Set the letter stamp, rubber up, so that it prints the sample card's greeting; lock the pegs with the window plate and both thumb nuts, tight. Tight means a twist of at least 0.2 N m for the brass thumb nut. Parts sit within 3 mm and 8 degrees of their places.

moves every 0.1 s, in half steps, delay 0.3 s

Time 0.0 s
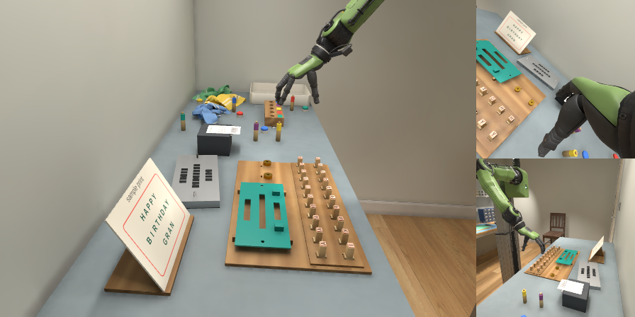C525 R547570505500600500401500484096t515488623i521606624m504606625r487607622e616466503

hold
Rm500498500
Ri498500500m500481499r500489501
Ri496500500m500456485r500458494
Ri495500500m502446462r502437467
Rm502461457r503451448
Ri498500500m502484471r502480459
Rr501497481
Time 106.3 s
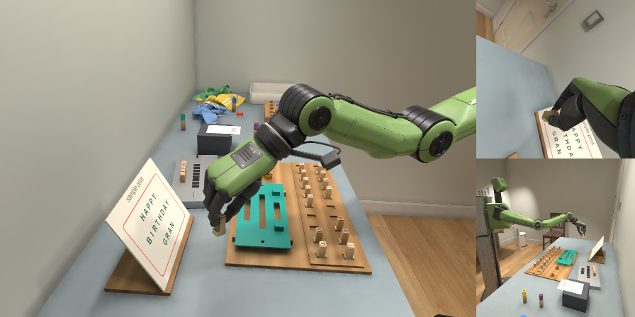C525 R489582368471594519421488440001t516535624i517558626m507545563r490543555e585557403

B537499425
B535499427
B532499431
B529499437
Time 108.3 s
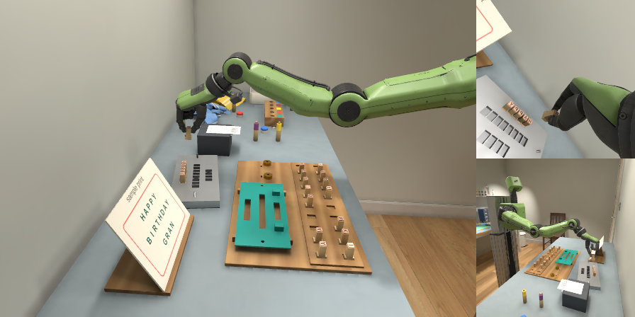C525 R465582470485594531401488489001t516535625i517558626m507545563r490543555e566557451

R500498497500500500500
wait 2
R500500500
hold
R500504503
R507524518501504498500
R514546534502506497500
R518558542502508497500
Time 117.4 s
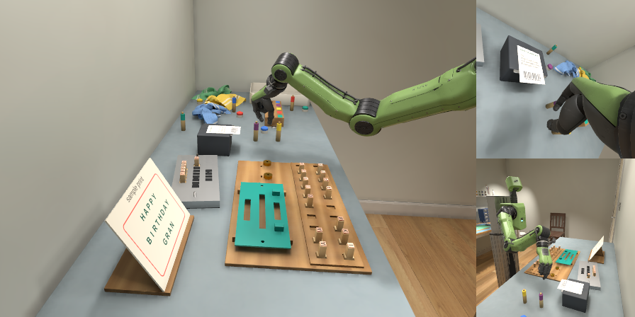C525 R526593527523596515435503576011t515528624i515566625m507543574r490540566e596576486

R564500524508530499500
R563500523508528499500
R563500520510528500500
R558500517510526500500
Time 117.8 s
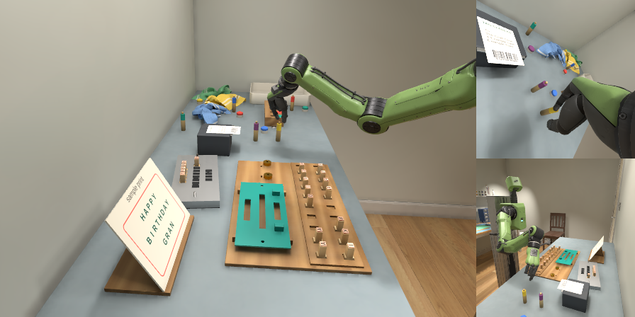C525 R540593533526596514453500589011t515528624i515566625m507543574r490540566e604577493

R537500508507516500500
hold
hold
hold
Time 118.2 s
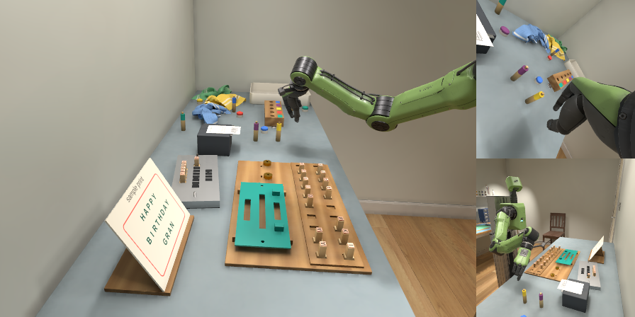C525 R552593537528595515471493595011t515528624i515566625m507543574r490540566e613577498

B499500502
B496500508
B492500516
R501498498 B488500525
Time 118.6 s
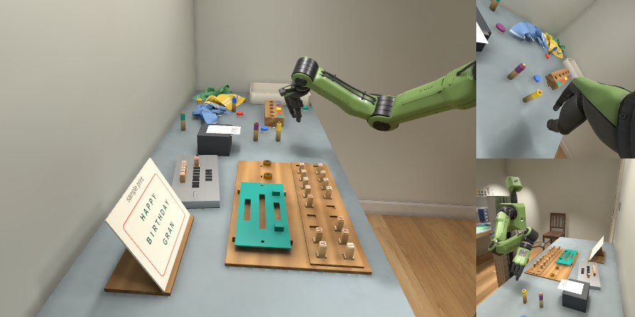C525 R553593537528595516472493596011t515528624i515566625m507543574r490540566e614577499

B484499534
B479499542
B475499548
R501498498 B472499554
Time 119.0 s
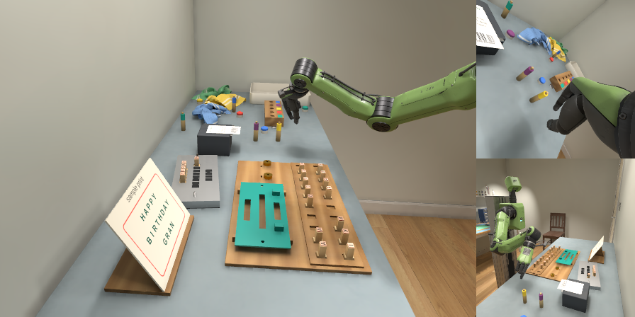C525 R549593531528595517467493594011t515528624i515566625m507543574r490540566e613577497

B469498562
B466498569
R500500497 B464498572
B462497576
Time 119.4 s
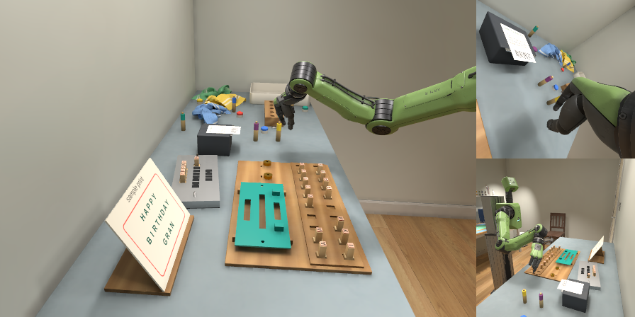C525 R540593513525595521453493588011t515528624i515566625m507543574r490540566e609577490

B460497580
B459497583
B458497583
B458496585
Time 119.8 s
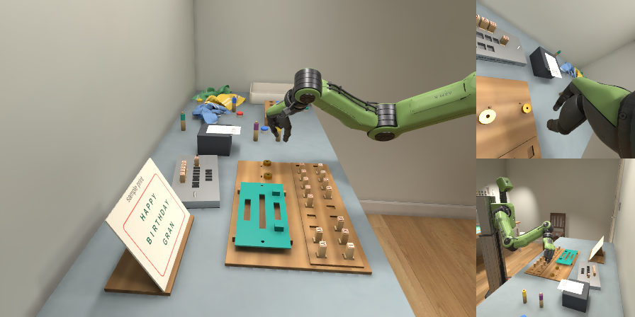C525 R532593484520595526435493576011t515528624i515566625m507543574r490540566e604577477

B458496584
B458496582
B459497579
B461497578
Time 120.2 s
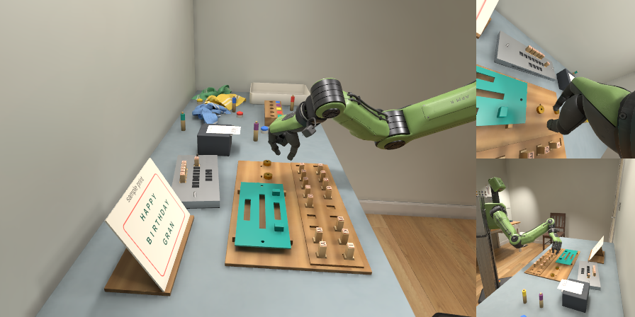C525 R531593451513595530418493557011t515528624i515566625m507543574r490540566e602577462

B463497575
B465497570
B467497563
B471498557
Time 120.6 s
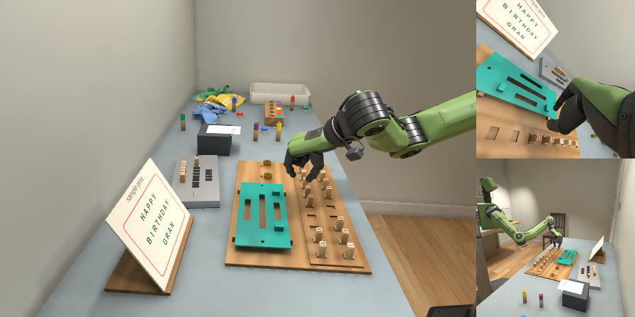C525 R538593420505595532407493536011t515528624i515566625m507543574r490540566e605577447

B474498551
B478498545
R498500499 B481498537
B485499528
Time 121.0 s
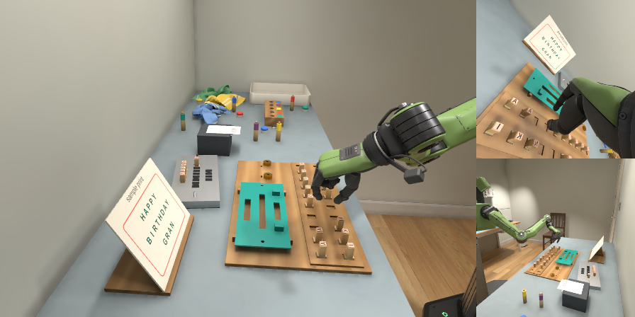C525 R548593398499595532402493519011t515528624i515566625m507543574r490540566e609577436

B489499521
B494499513
R498502499
hold
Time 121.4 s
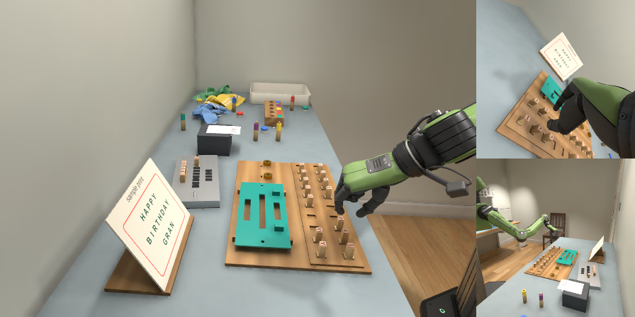C525 R555593387496595532401493508011t515528624i515566625m507543574r490540566e612577430

R499500502
hold
hold
hold
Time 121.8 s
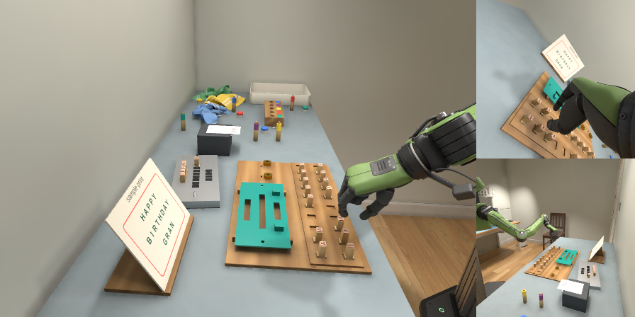C525 R556593385495595532401493507011t515528624i515566625m507543574r490540566e613577430

hold
hold
hold
B500500500
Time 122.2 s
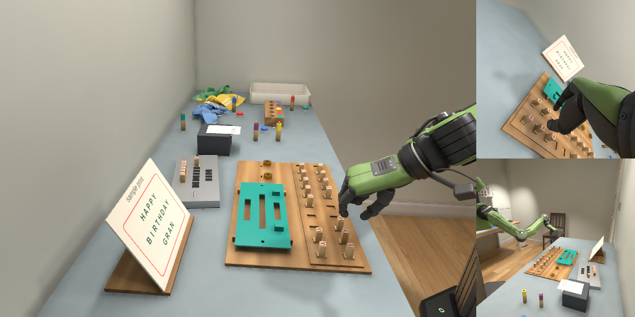C525 R556593385495594532401493507011t515528624i515566625m507543574r490540566e613577429

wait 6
R498524493498500499500t500499500i500501500
R497548488497500498500
R497558488495500496500
R499552492
R499544494498500499500
